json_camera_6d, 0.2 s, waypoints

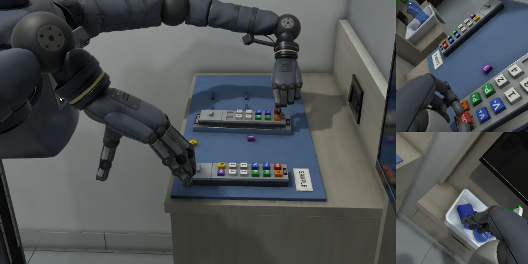R -75 56 721, 3 88 47, 100 -3 -1, 96, tips 15 -12 123, 21 106 124, 4 106 125, -13 107 122, -28 104 102. L 213 -56 1363, 2 90 43, 13 -43 90, 5, tips 18 -32 107, 18 -60 108, 6 -44 63, -10 -42 57, -22 -41 52. Base. Camera 643, -3 -88 -47
{"right": {"position": [-0.075, 0.056, 0.721], "rotation": [-0.002, -0.465, 0.885, 1.000, -0.026, -0.011], "gripper": 0.096, "thumb": [0.015, -0.012, 0.123], "index": [0.021, 0.106, 0.124], "middle": [0.004, 0.106, 0.125], "ring": [-0.013, 0.107, 0.122], "little": [-0.028, 0.104, 0.102]}, "left": {"position": [0.213, -0.056, 1.363], "rotation": [-0.992, -0.033, 0.125, 0.127, -0.427, 0.895], "gripper": 0.005, "thumb": [0.018, -0.032, 0.107], "index": [0.018, -0.060, 0.108], "middle": [0.006, -0.044, 0.063], "ring": [-0.010, -0.042, 0.057], "little": [-0.022, -0.041, 0.052]}, "base": [0.000, 0.000, 0.000]}

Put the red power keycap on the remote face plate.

{"right": {"position": [-0.075, 0.056, 0.721], "rotation": [-0.002, -0.465, 0.885, 1.000, -0.026, -0.011], "gripper": 0.096, "thumb": [0.015, -0.012, 0.123], "index": [0.021, 0.106, 0.124], "middle": [0.004, 0.106, 0.125], "ring": [-0.013, 0.107, 0.122], "little": [-0.028, 0.104, 0.102]}, "left": {"position": [0.214, -0.054, 1.366], "rotation": [-0.992, -0.032, 0.124, 0.126, -0.430, 0.894], "gripper": 0.000, "thumb": [0.018, -0.038, 0.103], "index": [0.019, -0.053, 0.105], "middle": [0.006, -0.044, 0.062], "ring": [-0.010, -0.042, 0.056], "little": [-0.022, -0.042, 0.051]}, "base": [0.000, 0.000, 0.000]}
